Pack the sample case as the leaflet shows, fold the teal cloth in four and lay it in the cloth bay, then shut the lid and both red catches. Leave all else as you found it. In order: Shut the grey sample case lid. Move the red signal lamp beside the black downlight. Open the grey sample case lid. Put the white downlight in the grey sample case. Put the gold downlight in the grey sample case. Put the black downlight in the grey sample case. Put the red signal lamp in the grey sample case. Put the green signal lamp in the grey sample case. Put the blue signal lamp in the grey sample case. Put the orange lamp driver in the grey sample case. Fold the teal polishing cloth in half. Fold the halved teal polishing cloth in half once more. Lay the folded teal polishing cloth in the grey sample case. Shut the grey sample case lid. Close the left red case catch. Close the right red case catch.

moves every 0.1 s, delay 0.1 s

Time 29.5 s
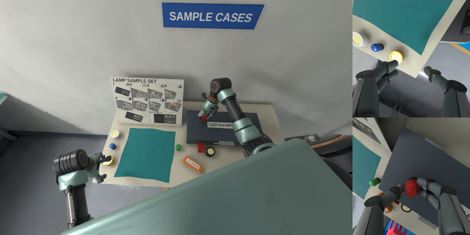C557 R541670357483598488582521553022t500481645i512519646m488520646e576622288 L415671289495599514534515407053t500536646i512465646m488465646e443630207 E480557

R510505446499483499500
R511510447499483499500
R511514450500484499500
R512515451500484499500
R512514450499483499500
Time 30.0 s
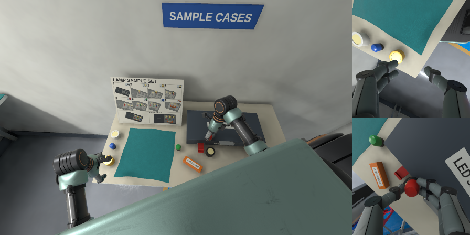C557 R547674329490598484562519576022t500481645i512519646m488520646e587623267 L415671289495599514534515407053t500536646i512465646m488465646e443630207 E480557

R511511449499483499500
R511508448499483500500
R511504447499483500500
R511504451499484501500
R506516469500490501500
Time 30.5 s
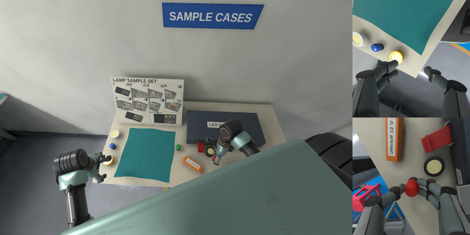C557 R553680301497598480535520592022t500481645i512519646m488520646e596618244 L415671290495599514534515407053t500536646i512465646m488465646e443630208 E480557

R502528489
R500528499
R499522501
R500515500
R500509499
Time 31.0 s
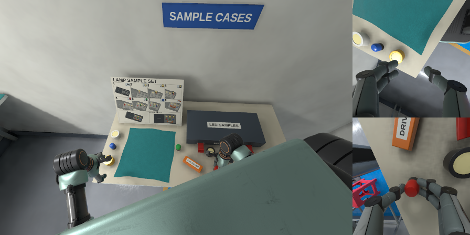C557 R555691293498598480526520594022t500481645i512519646m488520646e592618236 L415671290495599514534515407053t500536646i512465646m488465646e443630208 E480557

R500505499
R500502500
R500501500
hold
hold
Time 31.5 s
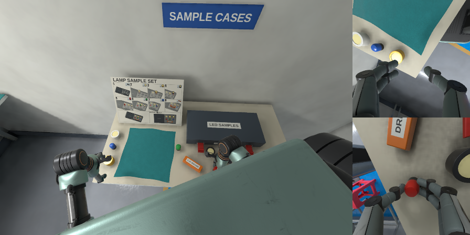C557 R555695294498598480526520594022t500481645i512519646m488520646e590619236 L415671290495599514534515407053t500536646i512465646m488465646e443630208 E480557

hold
Rt500506498i500495498m500494498
Rt500501500i500499500m500499500
Rt500498500i500502500m500502500
Rt500497500i500503500m500503500
Rt500497500i500504500m500504500
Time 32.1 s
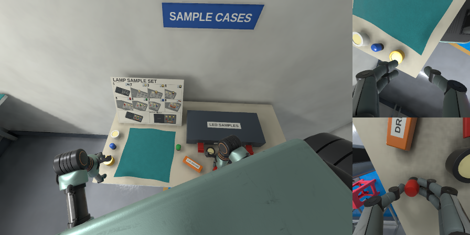C557 R555695294498598480527520594025t500479645i512521646m488522647e590619236 L415671290495599514534515407053t500536646i512465646m488465646e443630208 E480557

Rt500492500i500508500m500508500
Rt500492500
hold
hold
hold
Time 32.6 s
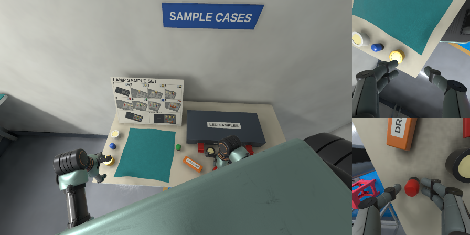C557 R555695294498598480527520594042t500470645i512529646m488530647e590619236 L415671290495599514534515407053t500536646i512465646m488465646e443630208 E480557

R500495499i500501500
R500489499
R500482499
R500476499
R500472499
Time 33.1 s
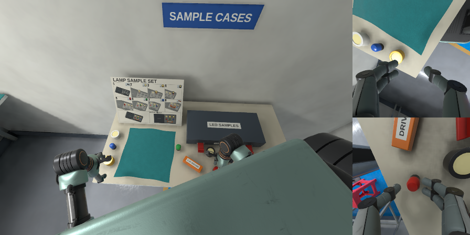C557 R555689293498598480527520594043t500470645i512530646m488530647e592618236 L415671290495599514534515407053t500536646i512465646m488465646e443630208 E480557

R500472500
R502479503506500498500
R506491508516500495500
R510497513524499493500
R512494515527497492500
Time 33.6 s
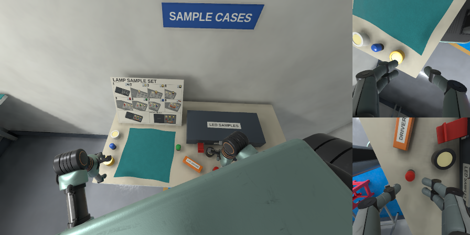C557 R557680296502600495527504596043t500470645i512530646m488530647e598614234 L415671289495599514534515407053t500536646i512465646m488465646e443630207 E480557

R515489517527498491500
R519488519526499489500
R523492522525501488500
R526498524526504488500
R526504522526504488500
